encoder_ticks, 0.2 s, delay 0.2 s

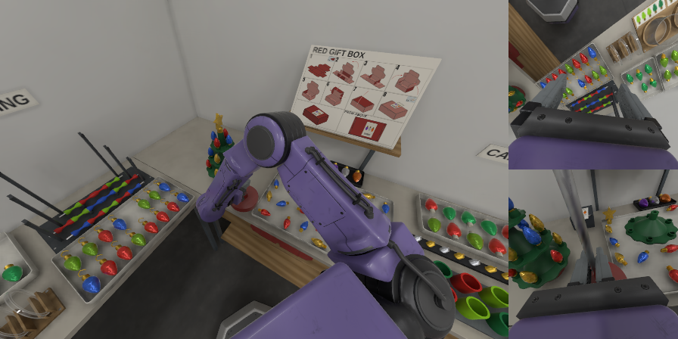R joints 120 -9 26 99 -67 -99 6, 541 -216 161, 47 -80 -37, -86 -51 0, 14. L joints 168 44 16 88 -9 -110 34, 476 401 423, 0 0 -100, 21 98 -1, 94. Torso joints 751. Base. Head -28 46. Camera 123 -38 708, 61 -33 -72, -47 -88 0
3412,1950,2339,3176,1288,919,2111,14,3958,2548,2231,3054,1942,796,2434,94,751,0,0,2048,1731,2571

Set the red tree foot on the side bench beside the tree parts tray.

3380,1961,2326,3200,1120,976,2105,0,3963,2550,2229,3058,1939,796,2435,94,752,0,0,2048,1731,2570
